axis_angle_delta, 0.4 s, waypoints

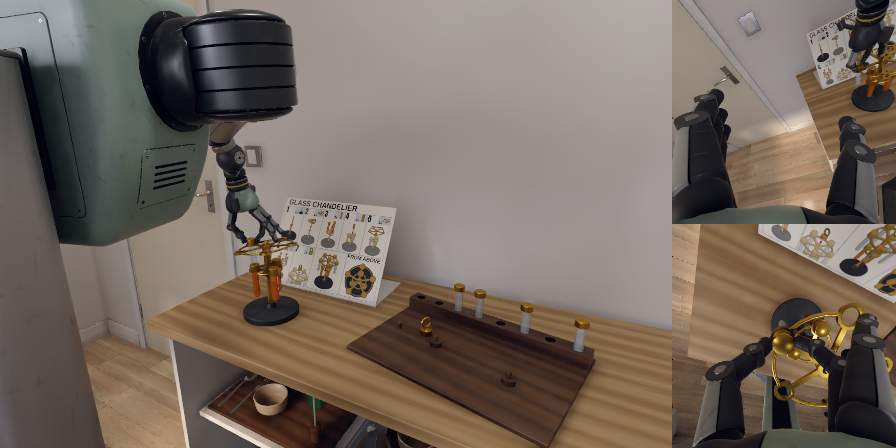R 620 97 1013, 14 -8 -99, 19 -98 11, 22, tips 0 -22 145, 23 86 142, 0 19 146, -23 78 144. L 424 412 1217, 89 -24 -38, -40 -81 -43, 126, tips 0 76 145, 23 -74 147, 0 -74 147, -23 -74 147. Base. Camera -352 -468 1345, 92 29 -26, 29 -96 -3

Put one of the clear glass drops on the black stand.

right position: 0.0 -0.1 0.0; rotation: -0.97 0.23 0.01 0.1; gripper: 2.6; thumb: 0.0 -0.2 0.0; index: 0.0 0.0 0.0; middle: 0.0 0.2 0.0; ring: 0.0 0.0 0.0
left position: 0.0 0.0 0.0; rotation: 0.99 -0.15 0.03 0.1
base: 0.0 0.0 0.0
